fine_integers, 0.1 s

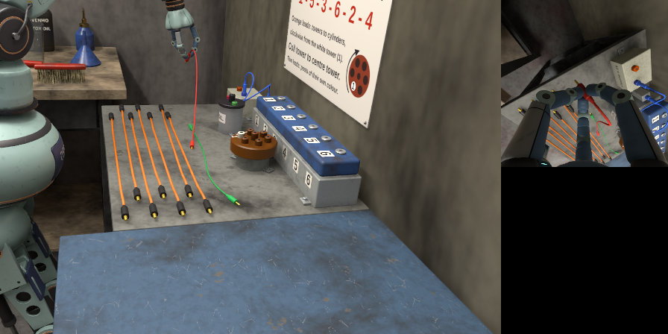R 501 430 175, 26 -5 -97, 55 -82 19, 7, tips 0 -10 144, 12 4 145, -11 4 145. Base. Camera 192 -1217 552, 30 86 -42, 95 -29 8
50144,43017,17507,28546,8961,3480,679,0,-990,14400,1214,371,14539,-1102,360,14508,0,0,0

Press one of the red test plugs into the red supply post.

53674,42451,17448,26807,9700,3722,0,0,-874,14393,402,243,14185,-380,169,14152,-7,-2,0
